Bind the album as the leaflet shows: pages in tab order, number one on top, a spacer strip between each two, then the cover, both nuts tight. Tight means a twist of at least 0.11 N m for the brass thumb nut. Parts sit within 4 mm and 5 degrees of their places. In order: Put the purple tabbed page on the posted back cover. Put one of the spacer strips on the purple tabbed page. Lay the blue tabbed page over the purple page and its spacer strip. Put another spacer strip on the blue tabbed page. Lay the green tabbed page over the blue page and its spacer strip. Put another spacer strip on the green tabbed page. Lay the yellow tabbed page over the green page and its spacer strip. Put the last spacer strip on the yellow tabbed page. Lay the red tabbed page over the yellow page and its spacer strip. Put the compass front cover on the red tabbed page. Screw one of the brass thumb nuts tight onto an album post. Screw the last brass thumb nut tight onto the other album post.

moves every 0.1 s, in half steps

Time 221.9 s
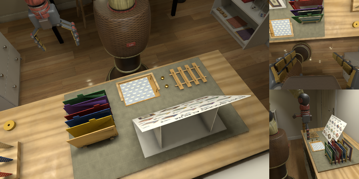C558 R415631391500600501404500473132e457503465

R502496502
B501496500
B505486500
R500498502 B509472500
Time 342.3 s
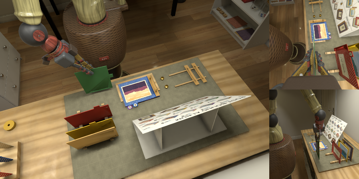C558 R444653372541590513522504403003e426505422

R523480494514536498500
R525482494516538499500
R525482494516538499500
R523482496516536499500
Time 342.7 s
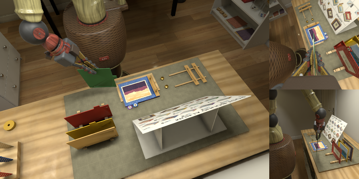C558 R448649370544589512497515401003e427504423

R523482496514536498500
R523484496514536498500
R523490496517536497500
R521498497519534493500
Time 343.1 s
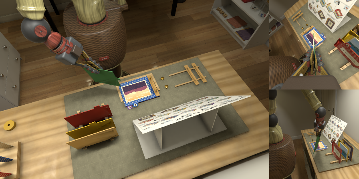C558 R453647369548587510473526407003e428503424

R520506499520534487500
R520512499519532485500
R520514501519532485500
R520514501519530485500
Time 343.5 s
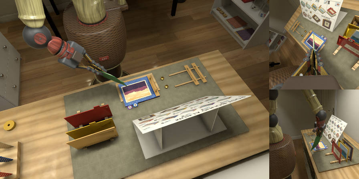C558 R457649368557581510456541420003e427506419

R522514504521532485500
R522514502521532485500
R522514502519532483500
R520514501519530483500
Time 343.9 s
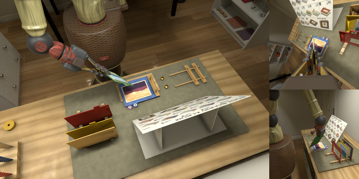C558 R462652368568573508446556438003e424511413

R520516503519530483500
R522518502519530483500
R523524506519528481500
R525532508518526477500
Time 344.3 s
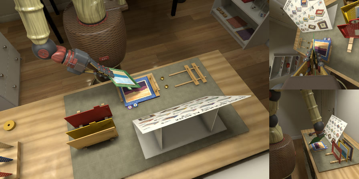C558 R466657368577564502443570458003e421517406

R527536511517522472500
R529540511515522470500
R529542511515520468500
R528544513515520468500
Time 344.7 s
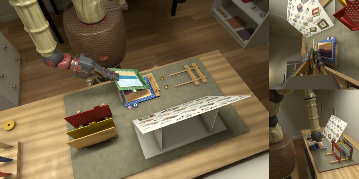C558 R472665369588547497453585475003e416531393

R527546511515520468500
R523550508515518468500
R520556501514514468500e477626429
R517556497512510467500e481630432
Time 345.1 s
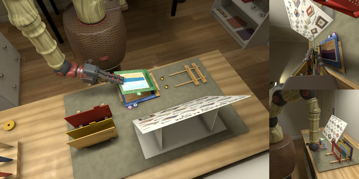C558 R476675370596528490471595490003e411552380

R513546496508506475500
R509532497505504483500
R506514501502502490500
R504506503
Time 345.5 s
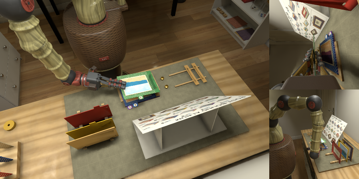C558 R478683369598514488485599495003e409569373

hold
hold
hold
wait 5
R502500502
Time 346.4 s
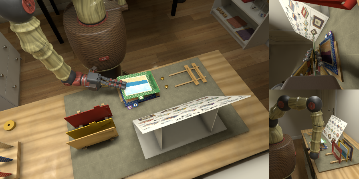C558 R478683369598514488485599495003e409570373

R502504502
R502508502500500498500
R502510502
R502510502
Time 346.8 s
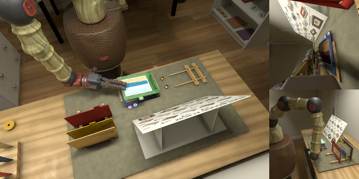C558 R478685369598513488486599495003e409572372

R502506502
hold
R502498502
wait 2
R502500502
